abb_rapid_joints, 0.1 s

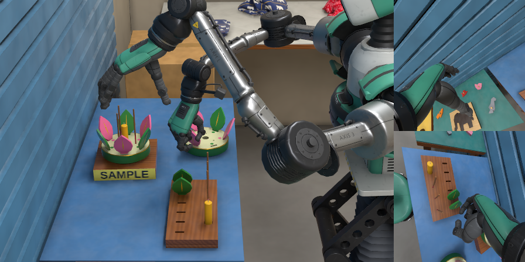R joints 82 54 -89 102 79 -70 4, 460 -195 959, -26 -30 -92, 66 64 -40, 7, tips 17 31 107, 18 63 108, 6 44 74, -10 41 65, -21 39 59. L joints 91 41 -44 86 59 -104 30, 556 246 1306, 1 0 -100, -100 0 -1, 96, tips 15 12 123, 21 -106 124, 4 -106 125, -13 -107 122, -28 -104 102. Torso joints 335. Base. Camera 396 1381 1831, 3 -88 -47, -100 -3 -1
T_ROB_R: MoveAbsJ [81.8,53.7,-89.4,102.1,79.3,-70.2,4.0], vmax, fine, tool0;
T_ROB_R: g_MoveTo 7.0;
T_ROB_R: Set_thumb [17.2,31.5,106.7];
T_ROB_R: Set_index [17.6,63.4,108.1];
T_ROB_R: Set_middle [6.5,43.6,74.0];
T_ROB_R: Set_ring [-10.2,40.6,65.4];
T_ROB_R: Set_little [-21.2,39.4,59.2];
T_ROB_L: MoveAbsJ [90.6,41.1,-43.7,86.4,59.5,-104.0,29.5], vmax, fine, tool0;
T_ROB_L: g_MoveTo 96.0;
T_ROB_L: Set_thumb [15.1,12.0,123.1];
T_ROB_L: Set_index [21.1,-105.7,124.2];
T_ROB_L: Set_middle [4.0,-106.2,125.3];
T_ROB_L: Set_ring [-12.5,-106.9,121.5];
T_ROB_L: Set_little [-28.1,-104.4,102.2];
Set_torso [334.8];
Set_base [0.0,0.0,0.0];

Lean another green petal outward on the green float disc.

T_ROB_R: MoveAbsJ [81.0,43.4,-89.8,94.0,82.3,-69.6,-15.3], vmax, fine, tool0;
T_ROB_R: Set_thumb [17.2,31.4,106.7];
T_ROB_R: Set_index [18.1,63.5,107.9];
T_ROB_R: Set_middle [6.5,43.8,74.2];
T_ROB_R: Set_ring [-10.3,40.6,65.6];
T_ROB_R: Set_little [-21.6,39.4,58.5];
T_ROB_L: MoveAbsJ [90.6,41.1,-43.6,86.4,59.5,-104.0,29.5], vmax, fine, tool0;
Set_base [0.0,0.1,0.0];
